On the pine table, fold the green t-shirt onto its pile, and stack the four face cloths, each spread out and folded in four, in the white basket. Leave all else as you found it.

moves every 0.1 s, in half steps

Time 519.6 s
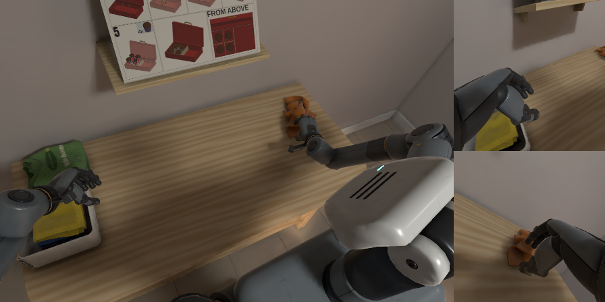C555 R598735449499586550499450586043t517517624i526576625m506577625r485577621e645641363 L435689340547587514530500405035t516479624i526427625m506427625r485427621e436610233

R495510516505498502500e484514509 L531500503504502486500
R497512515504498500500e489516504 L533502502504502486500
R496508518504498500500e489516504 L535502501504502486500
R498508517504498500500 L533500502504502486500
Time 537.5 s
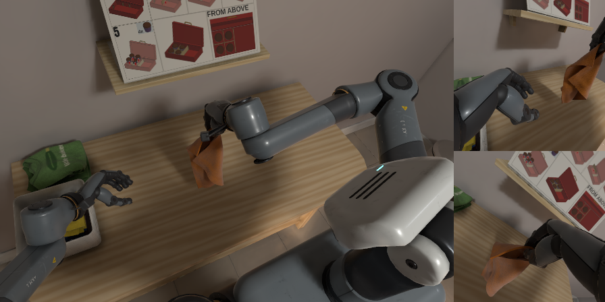C555 R509662379496600508461491592000t519545621i525559625m506556624r487550621e609617378 L454689342568571519527500404035t516479624i526427625m506427625r485427621e436613233

hold
hold
hold
hold
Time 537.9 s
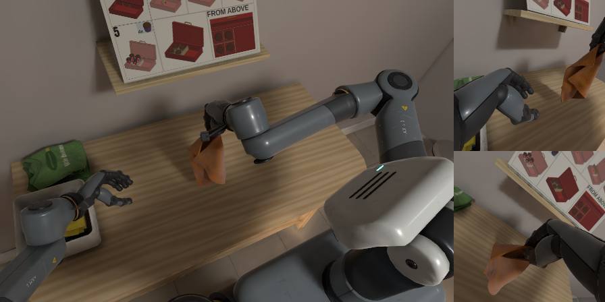C555 R509662379496600508461491592000t519545621i525559625m506556624r487550621e609617378 L454689342568571519527500404035t516479624i526427625m506427625r485427621e436613233

hold
hold
hold
hold
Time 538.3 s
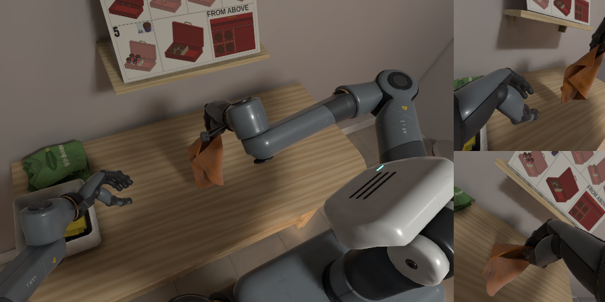C555 R509662379496600508461491592000t519545621i525559625m506556624r487550621e609617378 L454689342568571519527500404035t516479624i526427625m506427625r485427621e436613233

hold
hold
hold
hold
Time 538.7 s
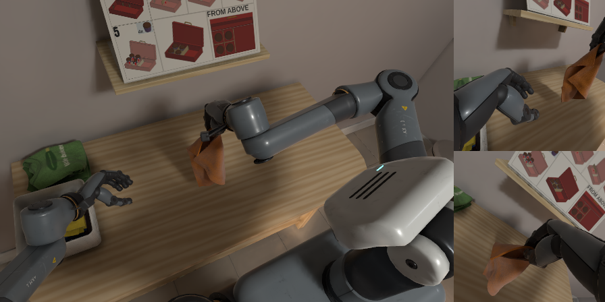C555 R509662379496600508461491592000t519545621i525559625m506556624r487550621e609617378 L454689342568571519527500404035t516479624i526427625m506427625r485427621e436613233

hold
hold
hold
hold
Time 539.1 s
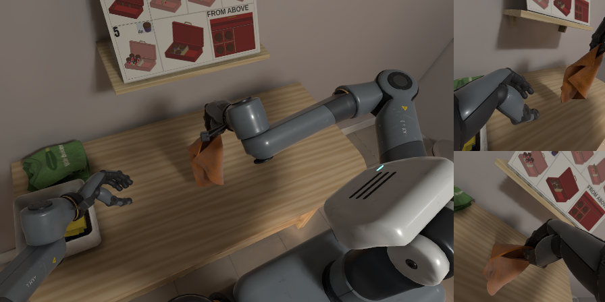C555 R509662379496600508461491592000t519545621i525559625m506556624r487550621e609617378 L454689342568571519527500404035t516479624i526427625m506427625r485427621e436613233

hold
hold
hold
hold
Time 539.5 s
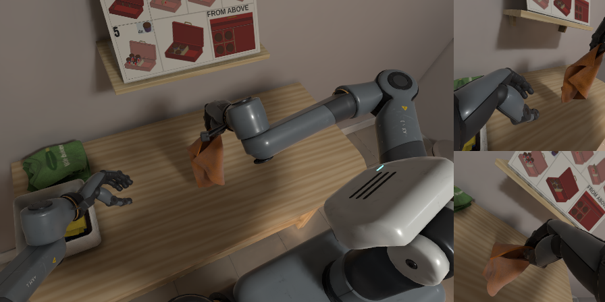C555 R509662379496600508461491592000t519545621i525559625m506556624r487550621e609617378 L454689342568571519527500404035t516479624i526427625m506427625r485427621e436613233

hold
hold
R497498499500504500500 L503496501502498499500
R496498500497510499500 L506492503504496500500
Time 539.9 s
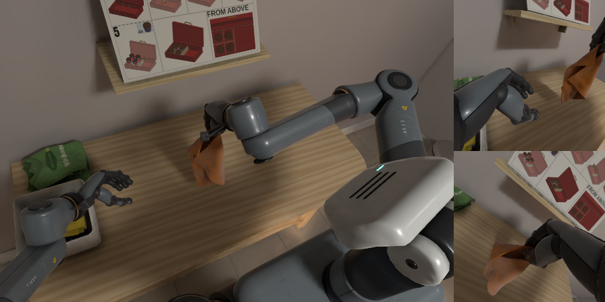C555 R509662379496600508462491592000t519545621i525559625m506556624r487550621e608617378 L455689342568570519527500404035t516479624i526427625m506427625r485427621e436613233

R494500501497514499500 L507488505506494499500
R495500503499516498500 L507488505506494499500
R494500501497518499500 L510486506508494498500
R492498502497522499500e470492501 L510484506510492497500r500501500
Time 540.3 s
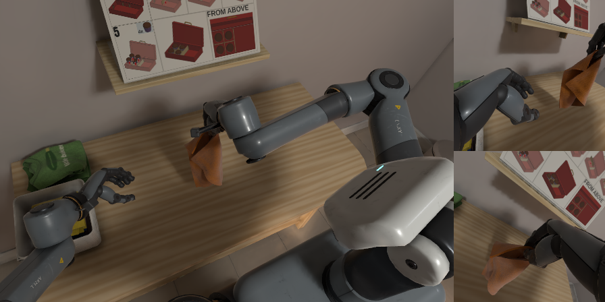C555 R508662379498600506474493596000t519545621i525559625m506556624r487550621e604617379 L456686344568569526531504405035t516479624i526427625m506427625r485427621e436613231

R491498505497524499500 L511482507510490497500
R490498503496524498500 L511480507511490499500
R490498503495526498500 L510478510511490499500
R490498503496526500500e469488497 L512480509511490499500
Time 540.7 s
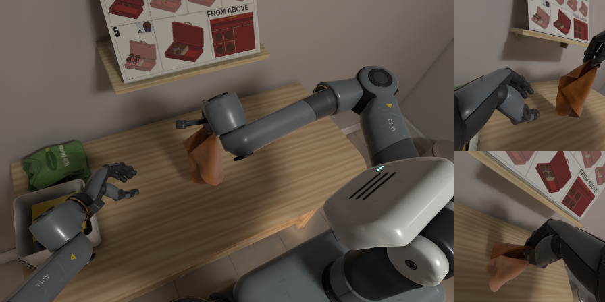C555 R506662380499600503492497600000t519545621i525559625m506556624r487550621e596616379 L458682346567565536538511408035t516479624i526427625m506427625r485427621e438612228

R491500505497526499500e472474495 L509482508511490499500
R493500504497526499500e470468492 L513486507509492500500i500501500m500501500
R492498502496526500500e472468491 L513486507509492500500
R490498503496526500500e471468489 L515486506509492500500
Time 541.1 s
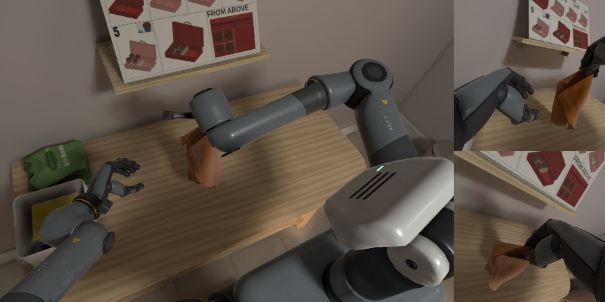C555 R504662380500600500511500599000t519545621i525559625m506556624r487550621e590610377 L461679348565561544544517412035t516479624i526428625m506428625r485427621e438611227

R491500505496528500500e470466487 L516484507509492500500
R491500505496528500500e472468486 L517484509510494501500
R491498505497526502500e473468485 L515486510508494502500
R492498502497526502500e476472486 L514488513507492501500t500499500
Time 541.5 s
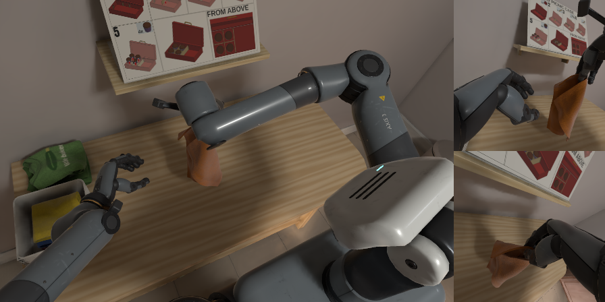C555 R501662381499600497531504595000t518545621i525559625m506556624r487550621e584603374 L465675350562558552548523416034t516479624i526428625m506428625r485427621e438609228

R492498502497524502500e478472485 L515488514510492501500
R493500504497522502500e479472484 L515488514510494501500
R495500503497520502500e480476486 L518488515510494501500
R495498503498518501500 L519488517511492503500
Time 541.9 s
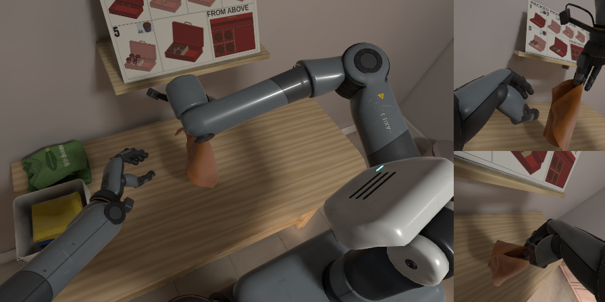C555 R500662382496600494547507588000t518545621i525559625m506556624r487550621e579598371 L468673353559555559552530420033t516478624i526428625m506428625r485427621e437610231

R496498500498514501500e485488490 L520486519511492503500
R497500502498512501500e489484488 L518486520511494503500m500501500r500501500
R498500501498510501500 L518488520511494503500
R498498501 L520488519511494503500
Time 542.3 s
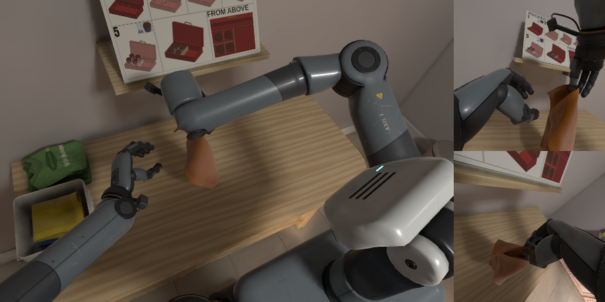C555 R499662382495600493555509583000t518545621i525559625m506556624r487550621e577595369 L472670358554551567556538426033t516478624i526428625m506429625r485428621e436612235

R500500500500502500500 L520488519511494503500
L517488518511494503500
L516490516508496502500
L516492516508496502500
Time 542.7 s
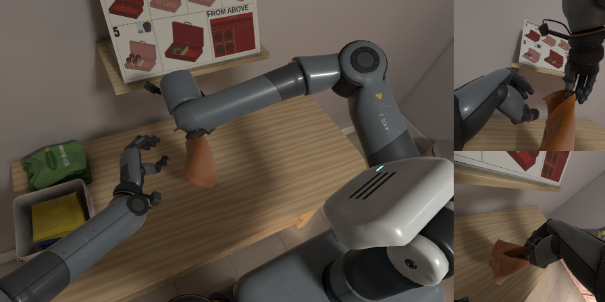C555 R499662382495600493556509582000t518545621i525559625m506556624r487550621e577596369 L475667362551547572557544431033t516478624i526428625m506429625r485428621e434614240

L513490515508496502500
L512492514506496503500t500499500i500501500
L509494511506496503500e495516512
L508494509
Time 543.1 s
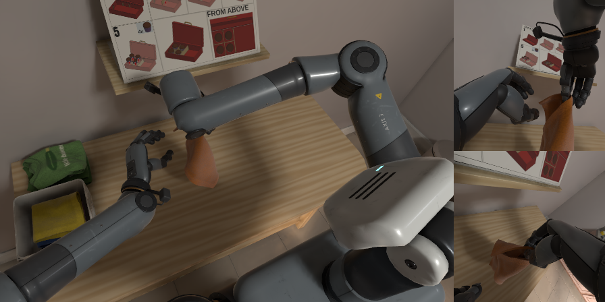C555 R499662382495600493556509582000t518545621i525559625m506556624r487550621e577595369 L478665365547544576558549435032t517478624i526429625m506429625r485428621e433617243

L505496504503498501500
L503498501
hold
hold
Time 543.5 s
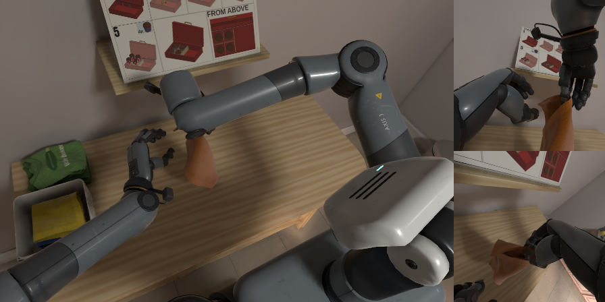C555 R499662382495600493556509582000t518545621i525559625m506556624r487550621e577595369 L478665366546544577559550436032t517478624i526429625m506429625r485428621e433618244

hold
hold
hold
hold
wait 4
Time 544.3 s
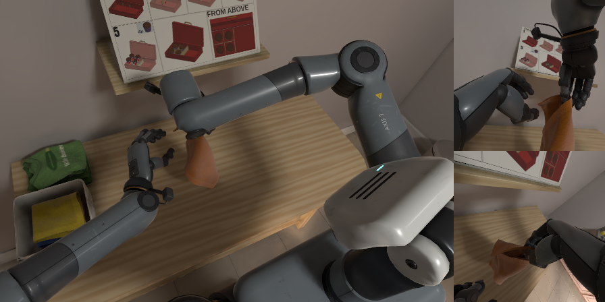C555 R499662382495600493556509582000t518545621i525559625m506556624r487550621e577595369 L478665366546543577559550436032t517478624i526429625m506429625r485428621e433618244

hold
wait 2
L501500506
L503502514
L506502519
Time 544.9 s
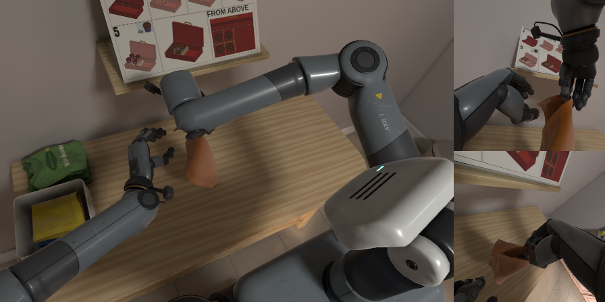C555 R499662382495600493556509582000t518545621i525559625m506556624r487550621e577595369 L479665367546543577559550436032t517478624i526429625m506429625r485428621e432618246

L506504522503500501500
L505504525
L506504527
L508504526
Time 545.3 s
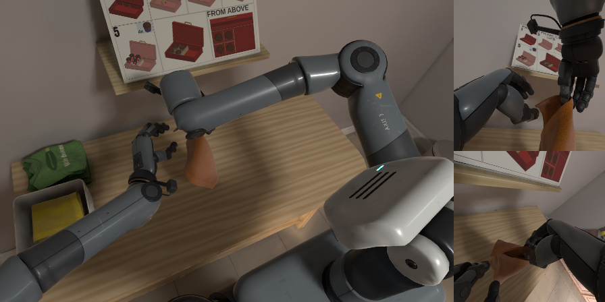C555 R499662382495600493556509582000t518545621i525559625m506556624r487550621e577595369 L480666373546543578559551437032t517478624i526429625m506429625r485428621e432621251

L508504526501500502500
L508504526
L508506523
L509506520
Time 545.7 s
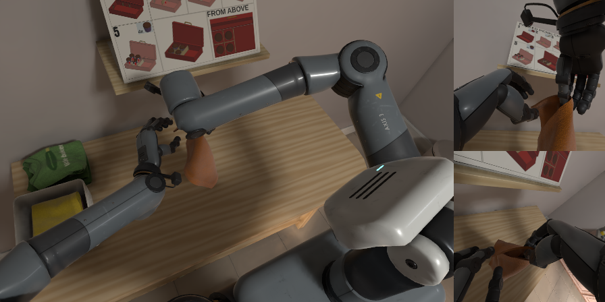C555 R499662382495600493556509582000t518545621i525559625m506556624r487550621e577595369 L482667378546543578558552437032t517478624i526429625m506429625r485428621e431624257

L509506520
L511508519
L511508519
L511508519
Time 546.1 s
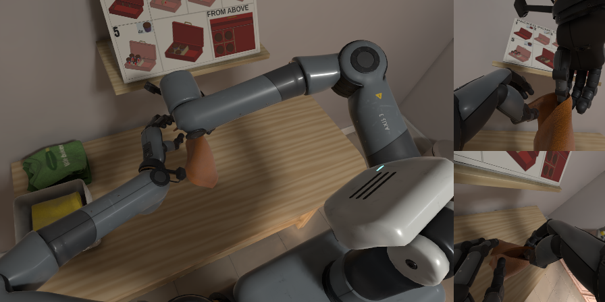C555 R499662382495600493556509582000t518545621i525559625m506556624r487550621e577595369 L484669382546543578558552437032t517478624i526429625m506429625r485428621e432626262

L511510519
L510508517
L509508516
L509506511
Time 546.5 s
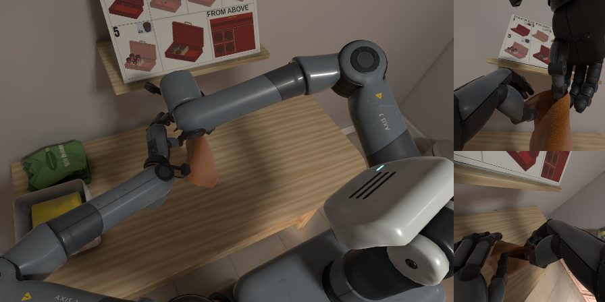C555 R499662382495600493556509582000t518545621i525559625m506556624r487550621e577595369 L486671386546543578558552437032t517478624i526429625m506429625r485428621e432629267

L507504508
L503502505
hold
hold
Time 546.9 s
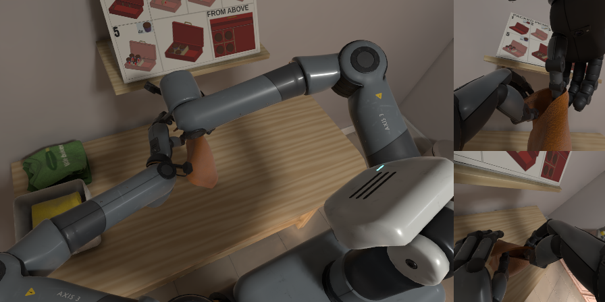C555 R499662382495600493556509582000t518545621i525559625m506556624r487550621e577595369 L487672388546543578558552437032t517478624i526429625m506429625r485428621e433629268

hold
hold
hold
L502498499
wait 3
Lt500497500i500501500m500501500r500502500
Lt501493498i500503499m500502499
Lt500499500i500501500m500501500r500504500
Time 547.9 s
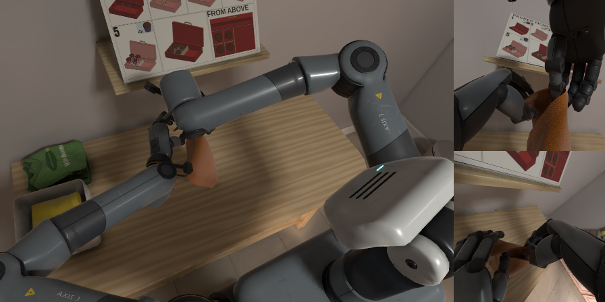C555 R499662382495600493556509582000t518545621i525559625m506556624r487550621e577595369 L487671387546543578558552437026t517473623i526431624m506430624r485430621e433629268

Lt501491498i500505499m500503499
Lt501483496i499509498m500506499
Lt500501500i500499500m500500501
Lt500496499i500502500m500502500
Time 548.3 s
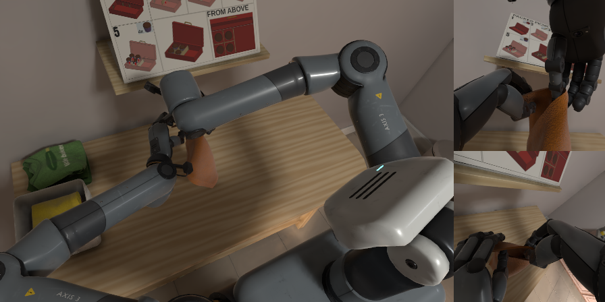C555 R499662382495600493556509582000t518545621i525559625m506556624r487550621e577595369 L487671387546543578558552437015t517466622i525435623m506433624r486433621e433629268

Lt499510503i500497502m500499501
Lt500503502i500502501m500504500r500503500
Lt500502501i500499500m500501500r501506500
Lt501490498i500505499m500505499r501507500
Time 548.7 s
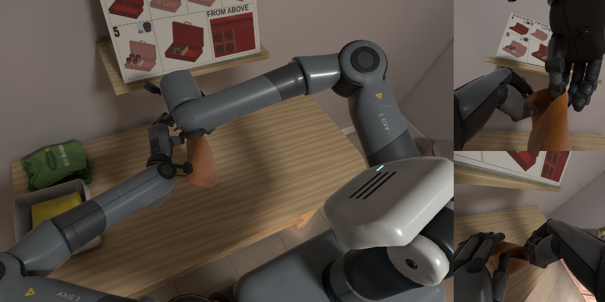C555 R499662382495600493556509582000t518545621i525559625m506556624r487550621e577595369 L487671387546543578558552437018t517470623i525435624m506435625r486436621e433629268

Lt499500500i500501500m500501500r500501500
Lt500499500i500503500m500504500r500501500
L501502497t500501500i500499500m500500501r500503500
Lt501490498i500505499m500503499
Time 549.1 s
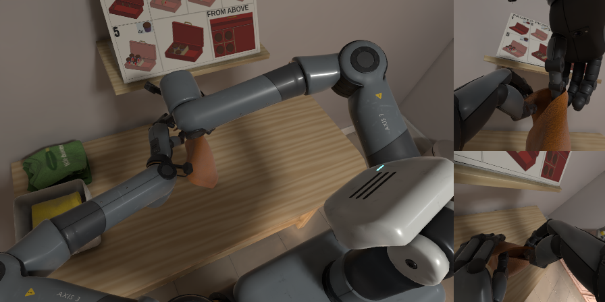C555 R499662382495600493556509582000t518545621i525559625m506556624r487550621e577595369 L487672387546543578558552437012t517467623i525437624m506438625r486440621e433629268

L500500500t500501500i500499500m500501500r500502500
Lt500493498i500504499m500503499r500502500
Lt499505502i500499501m500500501r500498500
Lt500500501m500500499r500502500
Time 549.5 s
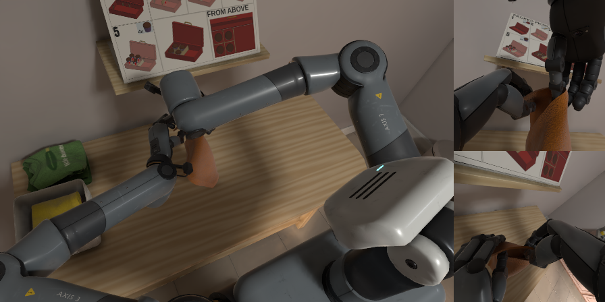C555 R499662382495600493556509582000t518545621i525559625m506556624r487550621e577595369 L487672387546543578558552437008t517464623i525439624m506440625r486441621e433629268

Lt501495499i500503499m500502499
Lt502484494i499509497m500505498r500504500
Lt502479492i499512496m500507498
Lt503475487i499514494m500508497
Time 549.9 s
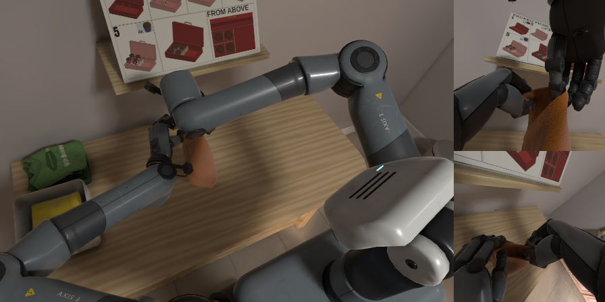C555 R499662382495600493556509582000t518545621i525559625m506556624r487550621e577595369 L487672387546543578558552437000t517458621i525442623m506443623r487444621e433629268

Lt504473486i499516493m500508497
Lt504473485i499517493r500501500
hold
Lt504473485i498518493m500508497r500502500
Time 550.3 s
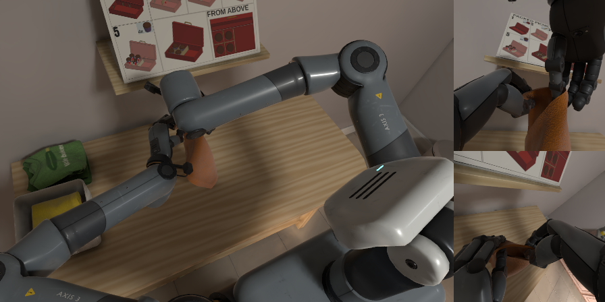C555 R499662382495600493556509582000t518545621i525559625m506556624r487550621e577595369 L487672387546543578558552437000t518457621i525442624m506444623r487445621e433629268

hold
Lt504472485i498519492
Lm500508496r500501500
hold
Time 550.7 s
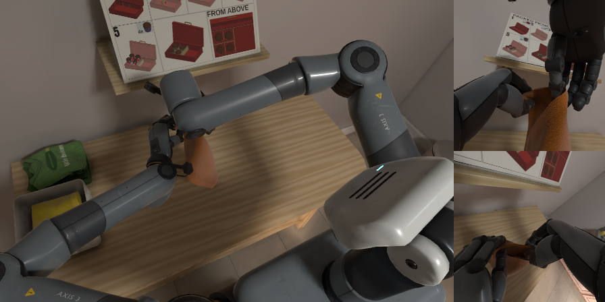C555 R499662382495600493556509582000t518545621i525559625m506556624r487550621e577595369 L487672387546543578558552437000t518457621i525442624m506445623r487447621e433629268

Lm500509496
Li498520492
Lt504471484
Lr500501500
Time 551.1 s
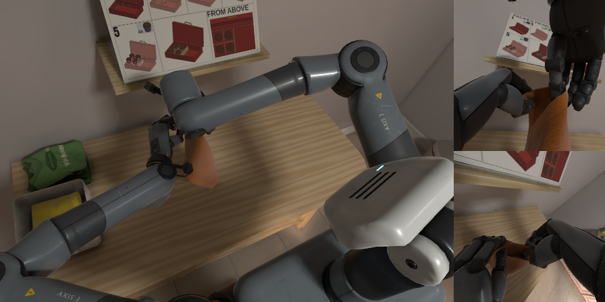C555 R499662382495600493556509582000t518545621i525559625m506556624r487550621e577595369 L487672387546543578558552437000t517457621i524442624m506445624r487447621e433629268

hold
Lm500509496
hold
hold
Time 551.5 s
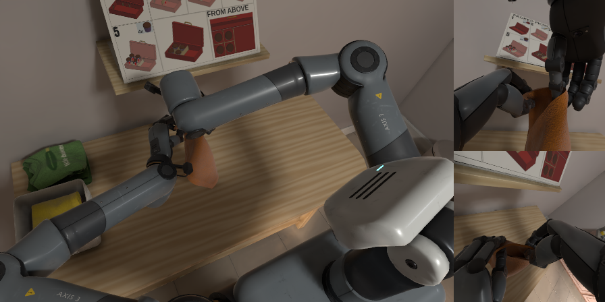C555 R499662382495600493556509582000t518545621i525559625m506556624r487550621e577595369 L487672387546543578558552437000t517457622i524442624m506445624r487448621e433629268

Lt504470484
Li498520491
hold
Lr500501500
Lm500510495
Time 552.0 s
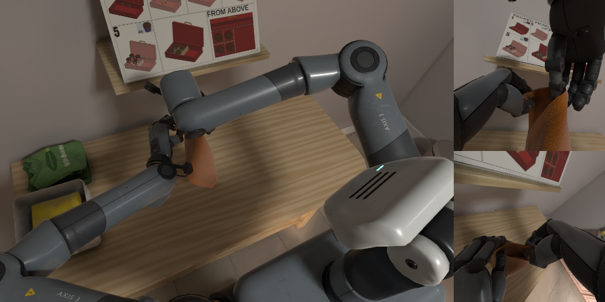C555 R499662382495600493556509582000t518545621i525559625m506556624r487550621e577595369 L487672387546543578558552437000t517457622i524442624m506445624r487448621e433629268

hold
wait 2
R500498500t504526486
Rt502520490i498481492m500492496r500502500
Rt500503499i499492497m500499499r499506500
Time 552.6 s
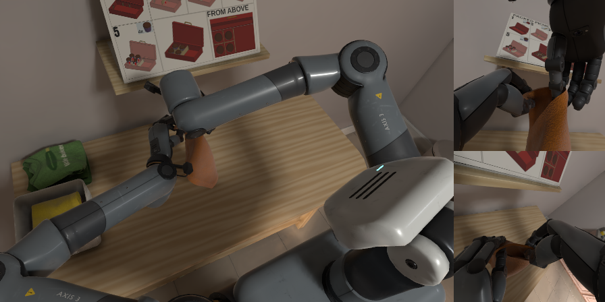C555 R499661382495600493556509582000t518545621i525559625m506556624r487551621e577595369 L487672387546543578558552437000t517457622i524442624m506445624r487449621e433629268

R502498499t499492502i500499499m500502500r499508500
Rt499483503i501506499m500509500r499511500 L500500500500502500500
R503498501t499487503i500501499m500504500r500504500
R503498501t499487502i501507500m500507500r499507500
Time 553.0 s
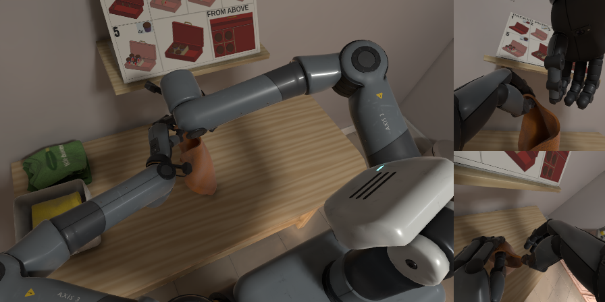C555 R499661382495600493556509582014t517531624i525562624m506562624r486561621e577595369 L487672387547543577558552437000t517457622i524442624m506445624r487449621e433629268

R503496501t500496500i500503500m500502500r500503500
Rt500493500i501508500m500507500r499509500
R502496499t500500499i500502500m500502500r500503500 L500498500500502500500
R503496498497500499500t500495500i501506500m500506500r499507500
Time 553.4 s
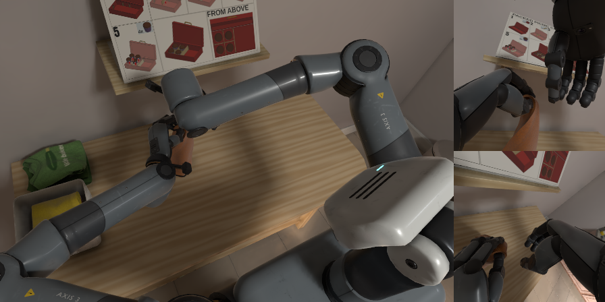C555 R500660382495600493556509582024t517526623i525567624m506567624r486568621e577595369 L487672387547543577557551436000t517457622i524442624m506445624r487449621e433629268

R504494500t500496500m500505500 L499498498500502500500
R505492502500500500500 L499498498
R510486501503498501500 L499496498499504498500
R514478501503496501500 L498494497497506499500
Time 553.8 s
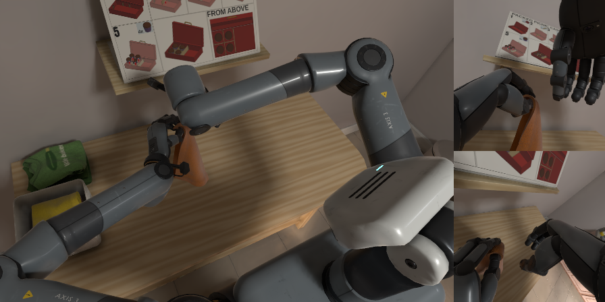C555 R501658382495600493555509583033t517522624i526571624m506572624r485572621e579594369 L486671387549543576556551435000t517457622i524442624m506445624r487449621e432629267

R518476504503494501500 L497494495497508499500
R521480504503492501500 L497494495499510498500
R521484504503492501500 L494494494499510498500
R525492504503492501500 L494492494497510499500
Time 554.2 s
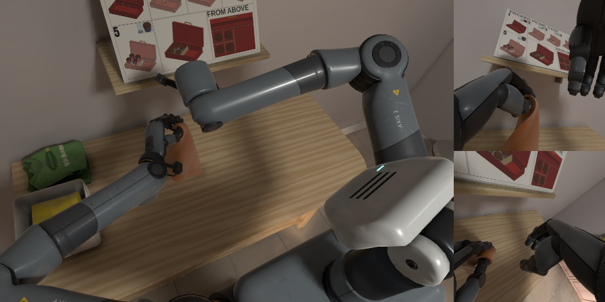C555 R506654383495600495550507586033t517522624i526571624m506572624r485572621e585592370 L486670386555544571552549430000t517457622i524442624m506445624r487449621e432627264

R531498506503490501500 L494490494497510499500
R537504509502490503500 L497490495499512498500
R543504510503490505500e558494504 L497492495499512498500
R548504512506488506500 L497490495496514498500
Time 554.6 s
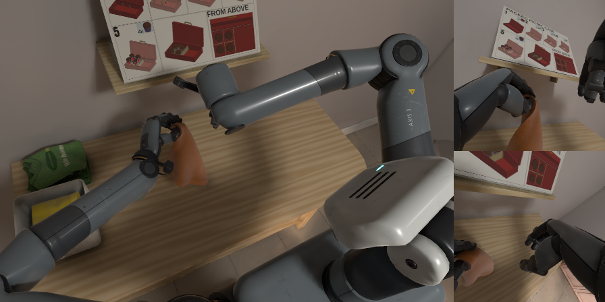C555 R514654386492600497543506590033t517522624i526571624m506572624r485572621e595591371 L485668384561544566546548425000t517457622i524442624m506445624r487449621e432626261

R548504512507488508500 L496488493496518498500
R547506510505488509500 L495488491497518499500
R543506508505486509500 L495488491497518499500
R540508505505488509500 L498488492496520498500
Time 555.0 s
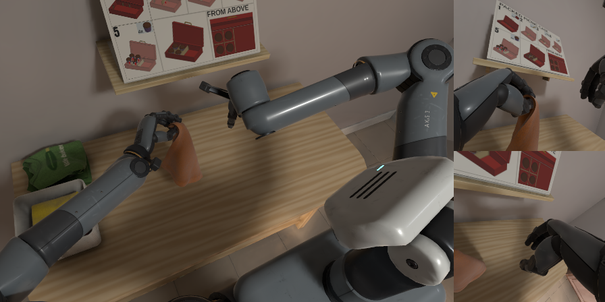C555 R523656388486599501534504594033t517522624i526571624m506572624r485572621e610592371 L484665382570545555536545418000t517457622i524442624m506446624r487449621e431627257

R534508504503488510500 L500488491496522498500
R530508504503488510500 L500488491497520499500
R526510501503490510500 L495488491497518499500
R523512501504490511500 L496488493497518499500
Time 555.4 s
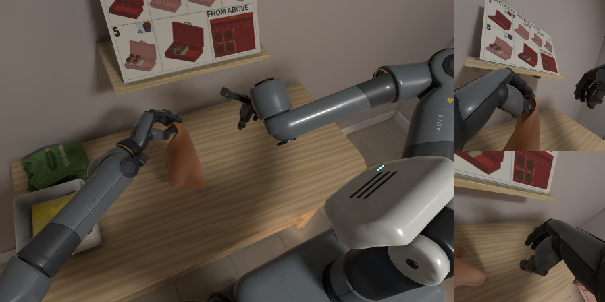C555 R529658388478598502525504597033t517522624i526571624m506572624r485572621e622595369 L484663380578546543523542412000t517457622i524442624m506446624r487449621e432639253

R521514500504490511500 L495490491496516498500e513564490
R513510499e529522495 L499492494497510499500e510536497
R503504498501498502500e513530507 L499496498500504500500e503512498
Re504536511 Le502502499
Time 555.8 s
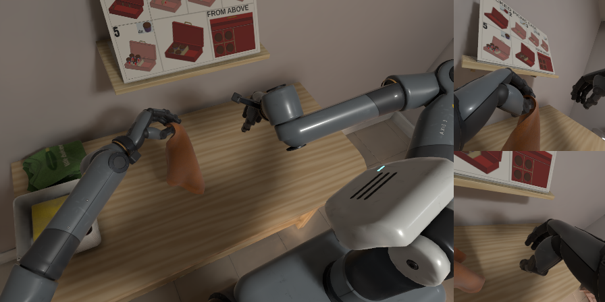C555 R532659388474597503522503598033t517522624i526571624m506572624r485572621e629600368 L484662379581546537518541411000t517457622i524442624m506446624r487449621e434648252

Re502538512 Lt504469483
Re502540512
Rt500499500i500501500r500501500e504540511
R503508498500494504500e516562507 L502496496497504499500
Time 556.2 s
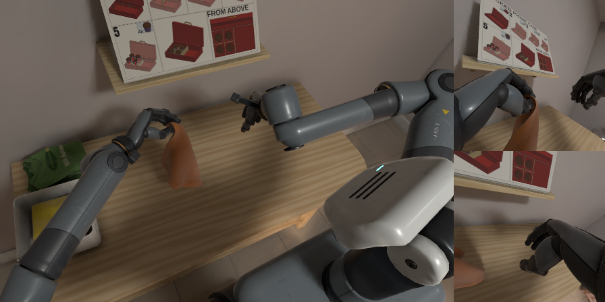C555 R531659388474596503521503598034t517522624i526572624m506572624r485572621e630608371 L484662379581546537518541410000t517457622i524442624m506446624r487449621e434648252

R512516498501490511500e536592498 L501492493496508500500
R511516496503488510500e532622496 L499490494496508500500e500500500
R512512498503492510500e516646491 L500492496497506499500e501506502
R512512500502494508500e506648483 L501496497497504499500
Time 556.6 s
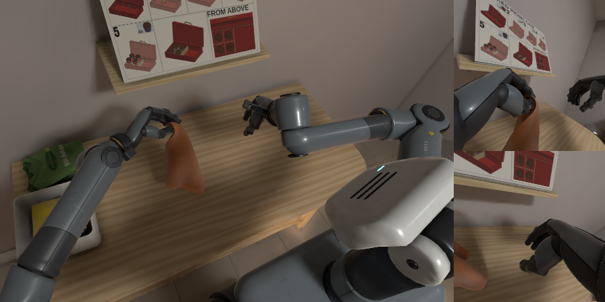C555 R534662388467594503514502599034t517521624i526572624m506572624r485573621e635633370 L484660377583546531513538409000t517457622i524442624m506446624r487449621e434649252

R512512500502496508500t500499500m500501500e498636471 L500496496497504499500
R511514499501494511500e488650454 L499494494496502500500
R512520498502490515500i500501500e474672425 L499492494494500501500
R515524498502490515500r500501500e462672400 L501490493491500505500
